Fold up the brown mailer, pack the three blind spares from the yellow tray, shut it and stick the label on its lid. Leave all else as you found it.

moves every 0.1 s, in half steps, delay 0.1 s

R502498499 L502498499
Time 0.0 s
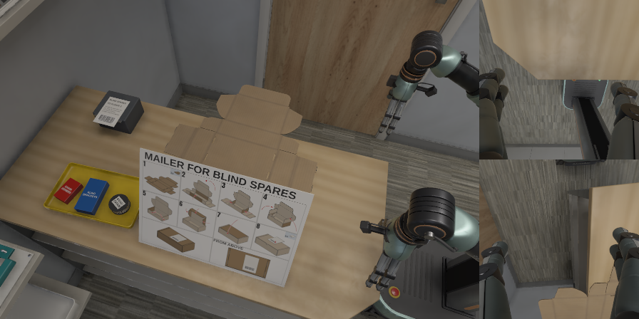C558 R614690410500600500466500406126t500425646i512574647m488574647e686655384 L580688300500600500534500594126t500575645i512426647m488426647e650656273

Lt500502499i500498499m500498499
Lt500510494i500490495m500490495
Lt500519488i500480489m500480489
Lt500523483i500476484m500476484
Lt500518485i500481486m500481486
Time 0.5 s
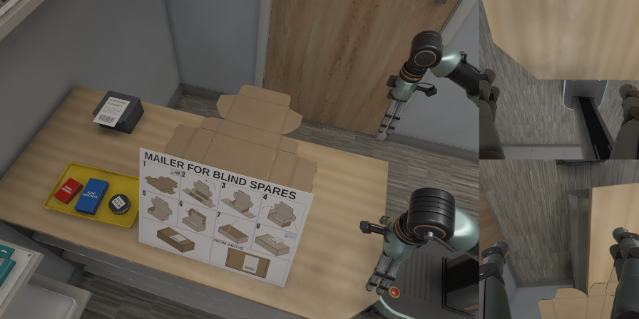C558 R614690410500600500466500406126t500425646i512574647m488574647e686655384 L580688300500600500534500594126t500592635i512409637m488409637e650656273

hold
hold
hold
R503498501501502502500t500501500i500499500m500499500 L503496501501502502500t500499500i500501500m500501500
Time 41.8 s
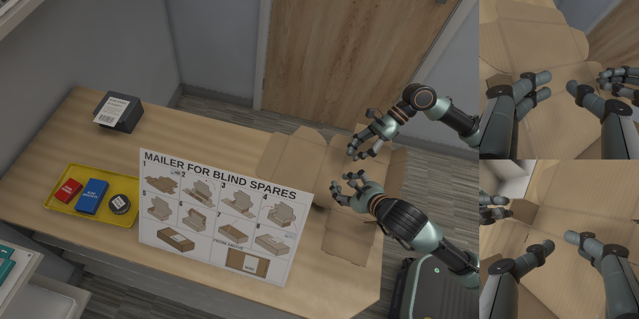C558 R587705383435566463498548588019t500483645i512516646m488523648e696685373 L572700354476562575572460556018t500518645i512483646m488483647e653690275

R500494546489534494500t500497501i500503500m500496499 L523498507498532521500t500499500i500502500m500502500
R499498553489534494500 L525498507498532521500t500497499i500502499m500502499
R499504562489534496500t500498500i500502500 L525500507496530521500t500500501i500501500m500501500
R503516575492530497500 L526498508495530519500t500497500i500501500m500502500
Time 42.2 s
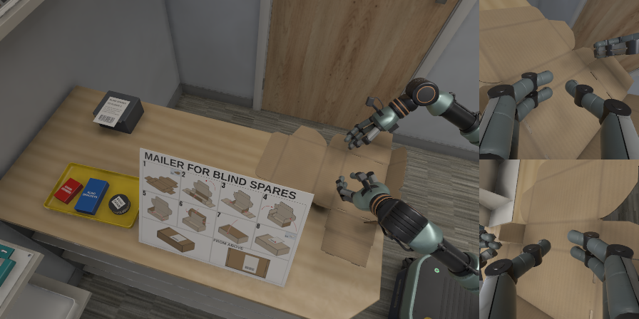C558 R586704392430566473519554582022t500481646i512519646m488521647e697685375 L577700356484560578587471540014t500516645i512485646m488484646e653690274

R504530588494522496500 L526500508497532519500t500500501i500501501m500501501
R505542592497512499500 L526500510498532521500t500496499i500502500m500502500
R507546586 L527506512498532521500t500499500i500499500m500499500
R508530553 L533516516497530519500t500501500i500501500m500501500
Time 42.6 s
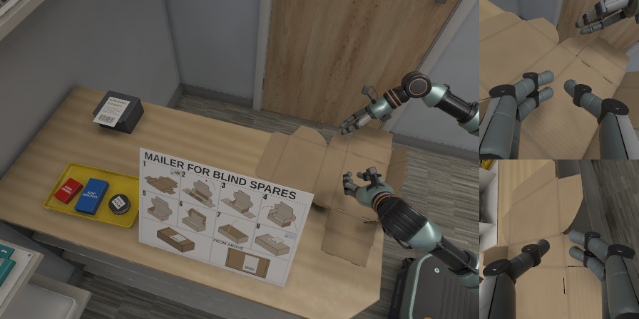C558 R586711410428567481533557575023t500479645i512520646m488520647e698682383 L582700358493560579597486520011t500514646i512486646m488486647e653689275

L537528519497528519500t500501500
L539550524498522514500
L535568530499512507500
R501498497 L527578525
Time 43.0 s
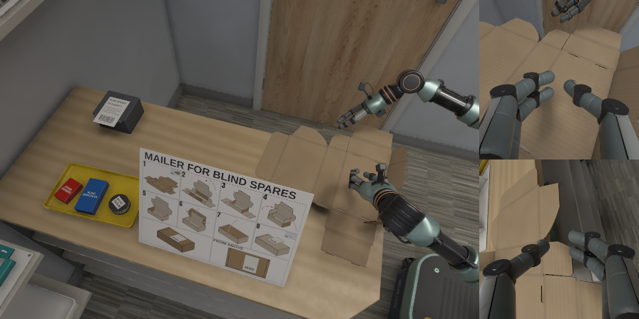C558 R587715417428567481533557575023t500479645i512520646m488520647e698679387 L590708363501562579600500499010t500514645i512487646m488487647e658691279

L515572513
L505562502
L504558498
L507550495
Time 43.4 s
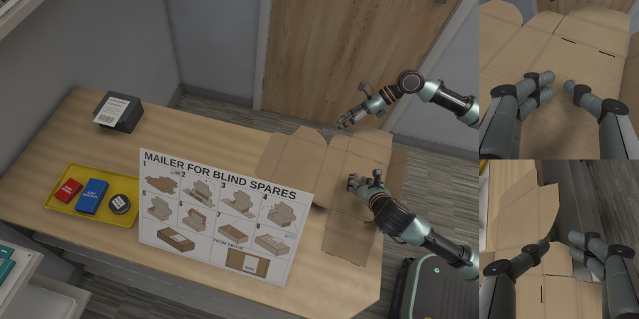C558 R587714417428567482533557575023t500479645i512520646m488520647e698679387 L592720367501560580600501498009t500514645i512487646m488489645e660692279

L508550492m500496503
R496504502499500498500 Lm500496504
R496504502 L508548492m500495504
R496504502 Lm500493505
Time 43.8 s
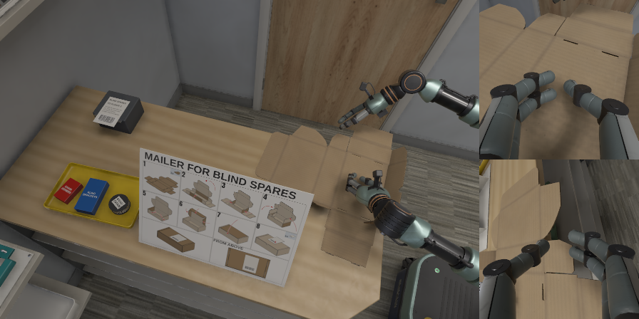C558 R588714417428567482533557575023t500479645i512520646m488520647e698678387 L592720367499559581600503498008t500514645i512487646m488490643e659692279

R496516502 Lm500492506
R495532502 Lm500491507
R492542501499498498500 Lm500491507
R491538500 Lm500490507
